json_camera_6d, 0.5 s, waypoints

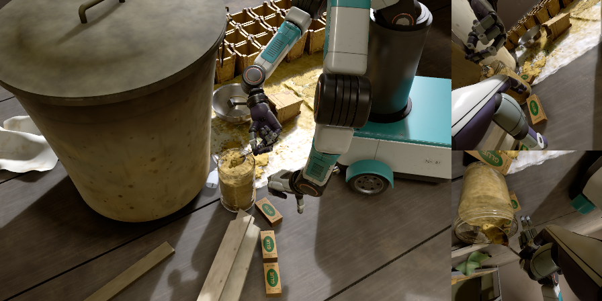R 87 -1 1321, -29 71 -64, 69 62 37, 0, tips 15 41 120, 24 53 121, 6 55 122, -8 29 64, -17 31 56. L 175 134 1361, 4 69 73, 61 56 -56, 93, tips 15 10 122, 24 -103 119, 7 -105 122, -9 -31 78, -18 -32 70. Camera 1204, -4 -69 -72
{"right": {"position": [0.087, -0.001, 1.321], "rotation": [-0.660, 0.335, 0.672, 0.692, 0.620, 0.370], "gripper": 0.000, "thumb": [0.015, 0.041, 0.120], "index": [0.024, 0.053, 0.121], "middle": [0.006, 0.055, 0.122], "ring": [-0.008, 0.029, 0.064], "little": [-0.017, 0.031, 0.056]}, "left": {"position": [0.175, 0.134, 1.361], "rotation": [0.794, -0.464, 0.393, 0.607, 0.560, -0.565], "gripper": 0.093, "thumb": [0.015, 0.010, 0.122], "index": [0.024, -0.103, 0.119], "middle": [0.007, -0.105, 0.122], "ring": [-0.009, -0.031, 0.078], "little": [-0.018, -0.032, 0.070]}}

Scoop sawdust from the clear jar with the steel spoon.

{"right": {"position": [0.066, -0.007, 1.320], "rotation": [-0.367, 0.520, 0.772, 0.843, 0.536, 0.040], "gripper": 0.000, "thumb": [0.017, 0.053, 0.115], "index": [0.022, 0.047, 0.118], "middle": [0.006, 0.051, 0.120], "ring": [-0.008, 0.029, 0.063], "little": [-0.017, 0.031, 0.057]}, "left": {"position": [0.175, 0.134, 1.361], "rotation": [0.794, -0.463, 0.393, 0.606, 0.560, -0.565], "gripper": 0.093, "thumb": [0.015, 0.010, 0.122], "index": [0.024, -0.104, 0.119], "middle": [0.007, -0.105, 0.123], "ring": [-0.009, -0.031, 0.077], "little": [-0.018, -0.032, 0.070]}}
